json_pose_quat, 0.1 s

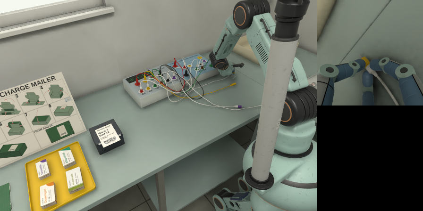R 500 -272 13, 16 -69 -70, -16 68 -71, 11, tips 0 -17 146, 11 1 145, -11 2 145. Base. Camera -297 667 785, 67 -35 -65, -51 -86 -6
{"arm": {"position": [0.500, -0.272, 0.013], "rotation": [0.045, -0.105, 0.917, -0.383], "gripper": 0.011, "thumb": [0.000, -0.017, 0.146], "index": [0.011, 0.001, 0.145], "middle": [-0.011, 0.002, 0.145]}, "base": [0.000, 0.000, 0.000]}

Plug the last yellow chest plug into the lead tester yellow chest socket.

{"arm": {"position": [0.500, -0.272, 0.014], "gripper": 0.000, "thumb": [0.000, -0.017, 0.147], "index": [-0.003, 0.001, 0.139], "middle": [0.003, 0.001, 0.139]}}
